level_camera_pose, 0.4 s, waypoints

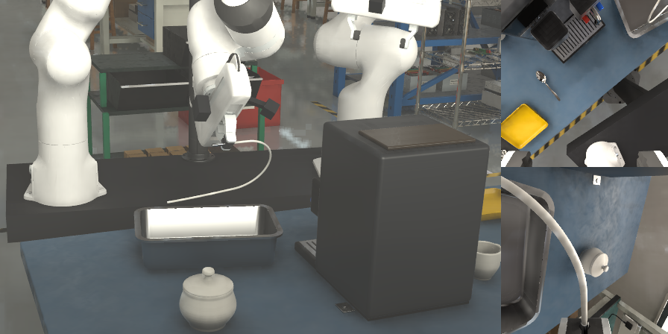R -28 426 1418, 18 72 -67, 31 -69 -65, 5. L 251 261 1564, -11 99 -6, -94 -9 34, 80. Camera 652, 1 32 95, 100 -3 0
R493606604518572433531431435005 L563565641489599494406491534080

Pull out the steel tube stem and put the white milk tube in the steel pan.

R485610601496579438512439421000
